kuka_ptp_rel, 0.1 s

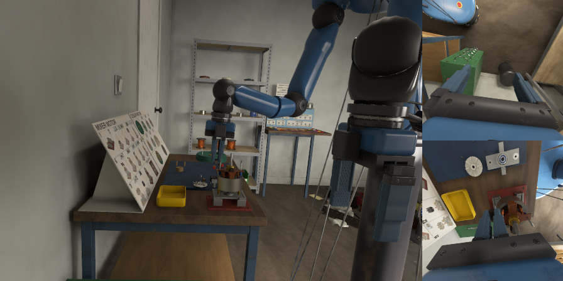R joints -25 15 87 0 -99 -64, 498 -17 148, 5 2 -100, -100 1 -5, 11. L joints 48 9 106 0 -115 -48, 345 510 201, 0 0 -100, 0 100 0, 94. Torso joints 833. Base. Camera 589 848 350, -8 -98 -16, -100 7 6

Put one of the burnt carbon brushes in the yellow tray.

R: PTP_REL {A1 1.28, A2 1.82, A3 -5.16, A4 -0.07, A5 5.82, A6 -1.30}
R: GRIP(0.4)
L: PTP_REL {A1 0.06, A2 -0.04, A3 0.09, A4 0.02, A5 -0.02, A6 -0.05}
